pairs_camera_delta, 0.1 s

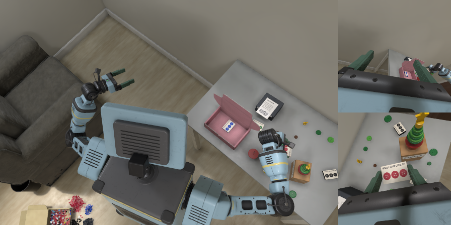R 612 192 1470, 69 36 63, -20 93 -31, 68. L -218 -192 1469, 86 -42 29, 49 55 -67, 110. Base. Camera 1689, -15 -35 -92

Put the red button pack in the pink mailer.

R: position x=+4 y=-1 z=+3 rotation rx=-0.3 ry=-0.2 rz=+0.2 grip=-6 | L: position x=+4 y=-3 z=+1 rotation rx=-0.2 ry=-0.2 rz=+0.1 | base forward=+2 left=-1 turn_left=+0.2
